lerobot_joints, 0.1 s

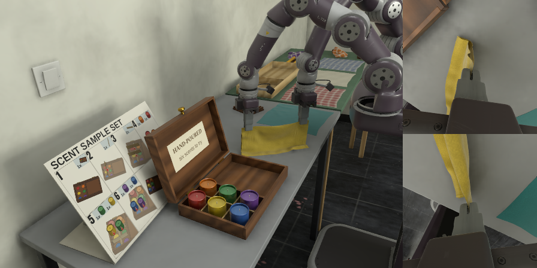R joints -48 31 17 107 0 24 6, 307 87 105, 0 1 -100, 66 -75 0, 2. L joints 5 40 9 101 -1 30 37, 470 226 107, 0 1 -100, 66 -75 0, 2. Torso joints 724. Base. Camera -5 1253 650, 50 -74 -45, -85 -53 -6
{"right_j1.pos": -48.1, "right_j2.pos": 31.3, "right_j3.pos": 17.2, "right_j4.pos": 107.2, "right_j5.pos": 0.4, "right_j6.pos": 23.8, "right_j7.pos": 6.3, "right_grip.pos": 2, "left_j1.pos": 4.9, "left_j2.pos": 39.6, "left_j3.pos": 9.1, "left_j4.pos": 101.3, "left_j5.pos": -0.7, "left_j6.pos": 29.8, "left_j7.pos": 36.8, "left_grip.pos": 2, "t1.pos": 723.5, "forward.pos": 0.0, "left.pos": 0.0, "turn_left.pos": 0.0}

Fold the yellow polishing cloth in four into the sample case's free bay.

{"right_j1.pos": -44.8, "right_j2.pos": 33.2, "right_j3.pos": 18.5, "right_j4.pos": 106.7, "right_j5.pos": -0.1, "right_j6.pos": 21.1, "right_j7.pos": 3.6, "right_grip.pos": 2, "left_j1.pos": 2.5, "left_j2.pos": 43.5, "left_j3.pos": 9.1, "left_j4.pos": 97.5, "left_j5.pos": -0.4, "left_j6.pos": 29.4, "left_j7.pos": 38.9, "left_grip.pos": 2, "t1.pos": 723.5, "forward.pos": 0.0, "left.pos": 0.1, "turn_left.pos": 0.0}
